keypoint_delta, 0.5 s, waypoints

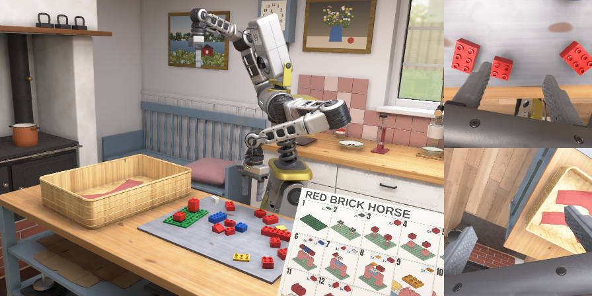R -104 82 1854, 0 100 0, 5 0 -100, 110. L 127 526 1408, -1 100 0, -63 0 77, 64. Base. Camera 618, 1 24 97, 100 -3 0

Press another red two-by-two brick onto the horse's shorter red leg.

R500500500 L534527499505501503496500496 B500500500
